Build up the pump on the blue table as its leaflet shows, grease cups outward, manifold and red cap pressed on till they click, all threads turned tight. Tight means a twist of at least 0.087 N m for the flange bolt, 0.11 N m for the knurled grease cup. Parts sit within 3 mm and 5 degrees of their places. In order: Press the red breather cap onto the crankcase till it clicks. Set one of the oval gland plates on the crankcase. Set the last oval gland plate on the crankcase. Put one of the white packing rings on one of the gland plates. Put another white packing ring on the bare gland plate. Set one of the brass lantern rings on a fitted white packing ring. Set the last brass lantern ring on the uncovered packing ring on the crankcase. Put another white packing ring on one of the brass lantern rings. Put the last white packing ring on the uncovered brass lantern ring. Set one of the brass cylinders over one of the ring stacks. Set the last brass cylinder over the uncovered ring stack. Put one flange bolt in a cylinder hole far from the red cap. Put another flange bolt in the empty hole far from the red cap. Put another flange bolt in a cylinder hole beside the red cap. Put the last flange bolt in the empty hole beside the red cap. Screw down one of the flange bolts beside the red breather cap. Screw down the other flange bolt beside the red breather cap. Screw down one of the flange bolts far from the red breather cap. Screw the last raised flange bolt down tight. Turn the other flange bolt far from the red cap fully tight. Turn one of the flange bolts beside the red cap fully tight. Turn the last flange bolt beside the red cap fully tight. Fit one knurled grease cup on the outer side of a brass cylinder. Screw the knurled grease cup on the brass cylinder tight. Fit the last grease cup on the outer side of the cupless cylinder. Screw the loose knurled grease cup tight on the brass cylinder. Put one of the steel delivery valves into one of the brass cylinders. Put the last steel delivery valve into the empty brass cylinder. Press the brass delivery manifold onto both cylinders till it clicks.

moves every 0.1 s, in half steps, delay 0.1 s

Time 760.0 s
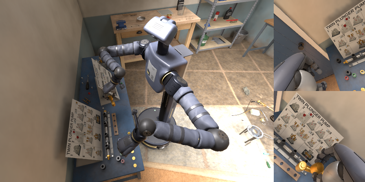C551 R441687399501600499406500465021t515530624i524565625m505566625r490543556l478542551e428648481 L479677302500600501593500536011t515472625i515435626m506457574r490460566l479461560e580646300

R444416585500506500500
R447434599500506500500
R452456612500506500500
R457472619500506500500e537494629
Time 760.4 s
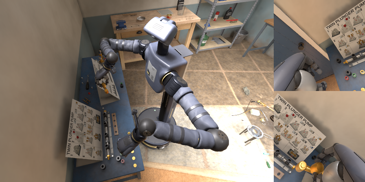C551 R430673419501600499405500469021t515530624i524565625m505566625r490543556l478542551e431643504 L479677302500600501593500536011t515472625i515435626m506457574r490460566l479461560e580646300

R460486625500504500500e553500638
R463494626500504500500e567508635
R465500628502506500500e577514627
R465498626502506500500e587508615
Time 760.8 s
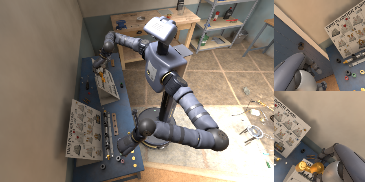C551 R422671446501600499404500472021t515530624i524565625m505566625r490543556l478542551e445644532 L479677302500600501593500536011t515472625i515435626m506457574r490460566l479461560e580646300

R465498626500506500500e599502606
R465498626
R465500626500504500500
R465500626500506500500t502525491i498486496m500486494
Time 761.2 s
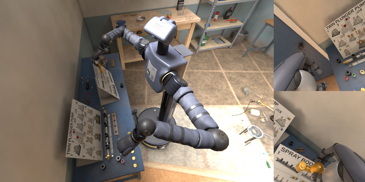C551 R414672473501600498403501475021t515530624i524565625m505566625r490543556l478542551e467645552 L479677302500600501593500536011t515472625i515435626m506457574r490460566l479461560e580646300

R463498626500506500500
R463498626500506502500
R465498626
R465498628500504500500
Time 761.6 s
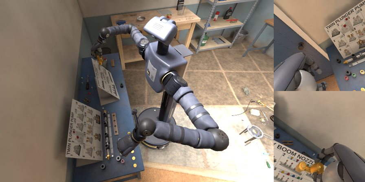C551 R406672500500600498402500479021t515529624i524565625m505566625r490543556l478542551e485644561 L479677302500600501593500536011t515472625i515435626m506457574r490460566l479461560e580646300

R465498628500506500500e546502515
R465500626500506500500
R464500624500506500500
R465504626
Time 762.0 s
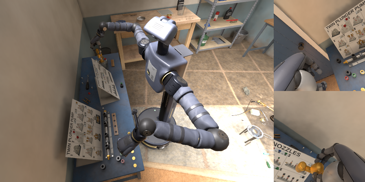C551 R399672527501600498401501483021t515529624i524565625m505566625r490543556l478542551e493644563 L479676302500600500593500536011t515472625i515435626m506457574r490460566l479461560e580646300

R464512624502506502500
R466524621500506502500
R467540617500506500500
R468554611500508500500
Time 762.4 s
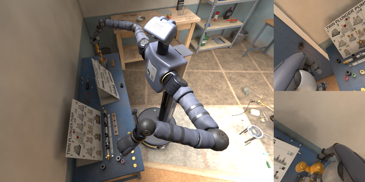C551 R391677553501600497401501487021t515529624i524565625m505566625r490543556l478542551e493643563 L479677302500600500593500536011t515472625i515435626m506457574r490460566l479461560e580646300

R471572596502508502500
R476584581502508502500
R480584563500506500500
R484576552500506500500
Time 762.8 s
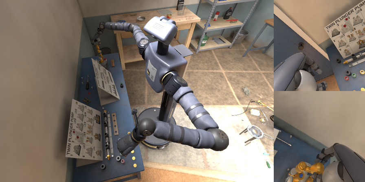C551 R386694572501600497400501492021t515529624i524565625m505566625r490543556l478542551e487644562 L479676302500600500593500536011t515472625i515435626m506457574r490460566l479461560e580646300

R488566539
R492554528502504502500
R497540513
R500528502
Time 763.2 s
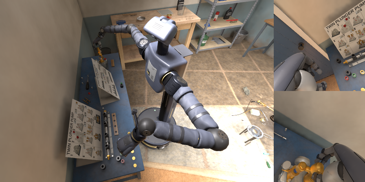C551 R384706578500600497400500495021t515529624i524565625m505566625r490543556l478542551e483645560 L479677302500600500593500536011t515472625i515435626m506457574r490460566l479461560e580646300

hold
R500502500500500500500
R500498500t504525491i497486495
hold
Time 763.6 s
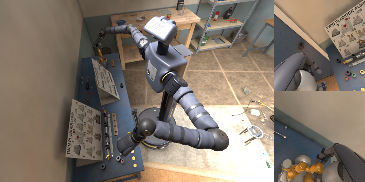C551 R384708578500600498400500495021t515529624i524565625m505566625r490543556l478542551e482646560 L479677302500600500593500536011t515472625i515435626m506457574r490460566l479461560e580646300

hold
hold
R502496498
hold
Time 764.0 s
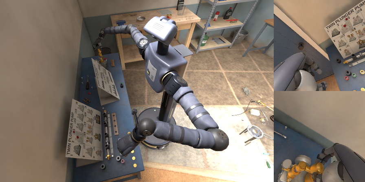C551 R384708578501600498400500495021t516529624i523565625m505565625r490543556l478542551e482646560 L479677302500600500593500536011t515472625i515435626m506457574r490460566l479461560e580646300

hold
hold
R502502498500498500500
R502506498500496500500
R502510498500496500500t502525491
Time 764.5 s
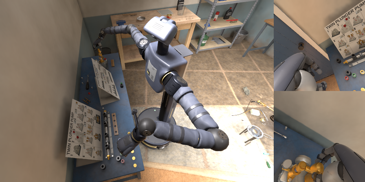C551 R384709578501600498400500494021t516529624i523565625m505565625r490543556l478542551e482646560 L479677302500600500593500536011t515472625i515435626m506457574r490460566l479461560e580646300

R502510498500496500500
R502510498
R500510500
R500510500
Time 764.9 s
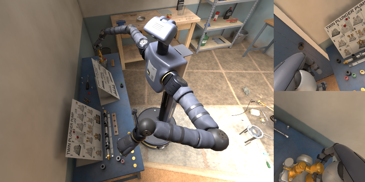C551 R384711578501600498400500492021t515529624i523565625m505565625r490543556l478542551e481646560 L479677302500600500593500536011t515472625i515435626m506457574r490460566l479461560e580646300

R500510500
R502508498
R502504498
hold
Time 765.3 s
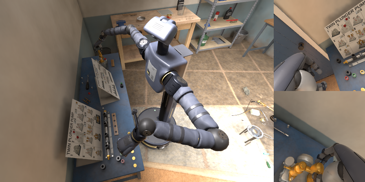C551 R384713578500600498400500492021t515529624i523565625m505565625r490543556l478542551e481646560 L479677302500600500593500536011t515472625i515435626m506457574r490460566l479461560e580646300

R500502500
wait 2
R500504500t503535485i498481493m500482492
R500506500t504537483i498480492m500481491
R500510500i497480492
R500516498t504538482
R500524498
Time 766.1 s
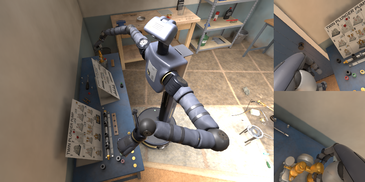C551 R384714578500600498400500492020t515529624i524564625m506565625r490543556l478542551e481646560 L479677302500600500593500536011t515472625i515435626m506457574r490460566l479461560e580646300

R500530500
R500532500
R498532500
hold
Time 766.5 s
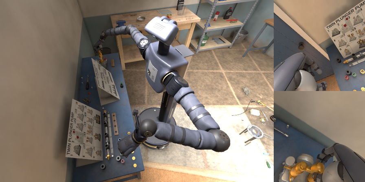C551 R384714578499600498400499493020t515529624i523564625m505565625r490543556l478542551e480646559 L480677302500600501593500536011t515472625i515435626m506457574r490460566l479461560e580646300

R498528500
R498514500
R498500500
R498498500
R500498500
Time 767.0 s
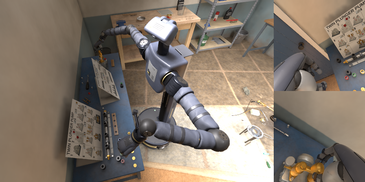C551 R384714578501600498400500492020t515529624i523564625m505565625r490543556l478542551e481646560 L479677302500600500593500536011t515472625i515435626m506457574r490460566l479461560e580646300

Rt505539481i498481493
hold
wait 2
R500500498t502521493i498490497m500490496
Rt499500500i499500500m500499500
